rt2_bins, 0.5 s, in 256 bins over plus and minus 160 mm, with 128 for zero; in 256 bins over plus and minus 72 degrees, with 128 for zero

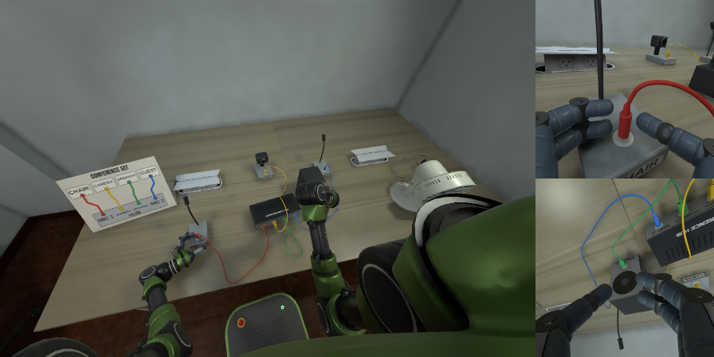R 430 -353 1000, 40 -21 -89, 40 91 -4, 26, tips 0 -22 145, 12 21 147, -12 21 147. L 524 213 808, 84 -51 -15, -52 -85 0, 22, tips 0 20 130, 12 -19 131, -12 -19 131. Base. Camera 105 -22 1662, 60 -18 -78, -28 -96 0

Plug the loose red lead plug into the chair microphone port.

0 128 128 128 128 128 128 202 128 128 128 128 128 128 128 128 128 129 128 128 128 128 128 231 128 124 128 128 132 128 128 133 128 128 128 128
